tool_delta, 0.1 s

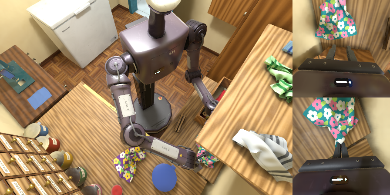R 273 963 -8, 39 92 -1, 44 -20 -88, 3. L 382 894 150, 19 97 -18, -69 26 67, 35. Base. Camera 1879, -3 91 41, 100 4 0

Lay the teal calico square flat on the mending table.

R500500500500500500501 L516514511497499495500 B500500500
